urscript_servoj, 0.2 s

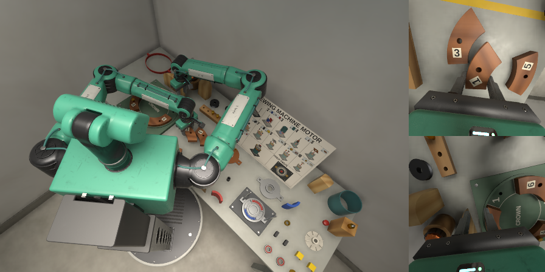R joints 99 28 -107 96 -84 76 18, 601 -97 112, 1 2 -100, -74 67 0, 33. L joints 86 -3 -100 101 84 -81 -27, 399 -151 51, 0 0 -100, -75 66 0, 48. Torso joints 572. Base. Camera -146 -245 1015, 47 0 -88, 8 -100 4
servoj([1.7280, 0.4875, -1.8608, 1.6733, -1.4610, 1.3221, 0.3165]) # right
rq_move(178) # right
servoj([1.4961, -0.0520, -1.7442, 1.7594, 1.4574, -1.4194, -0.4654]) # left
rq_move(143) # left
set_torso([0.572])
set_base([0.000, 0.000, 0.0000])

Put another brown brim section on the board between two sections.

servoj([1.7388, 0.6411, -1.8943, 1.7954, -1.4949, 1.3152, 0.2720]) # right
servoj([1.5320, 0.0360, -1.7180, 1.8303, 1.4885, -1.4382, -0.5853]) # left
rq_move(166) # left
set_base([0.000, 0.000, 0.0004])
